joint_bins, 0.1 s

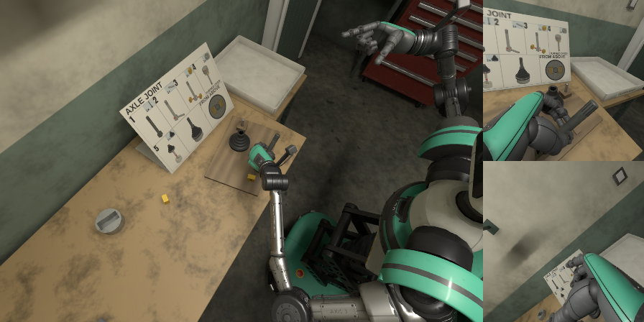R joints 42 77 9 130 -94 53 -73, 448 -195 486, 39 91 -17, 92 -40 -3, 72, tips 15 -12 123, 15 106 124, 6 43 75, -10 40 66, -22 39 60. L joints 55 39 -54 107 54 -49 66, 539 -15 104, -7 -70 -71, -100 9 1, 12, tips 15 -32 124, 23 -59 125, 6 -59 125, -10 -43 56, -22 -42 51. Torso joints 242. Base. Camera 429 449 867, 19 -43 -88, -82 -56 9

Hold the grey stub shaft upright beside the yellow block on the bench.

128 128 128 128 128 128 128 189 128 128 128 128 128 128 128 128 128 128 128 128 128 128 128 123 132 133 121 164 139 97 0 128 128 128 128 128 128 128 128 128 128 128 128 128 128 128 128 128 128 128
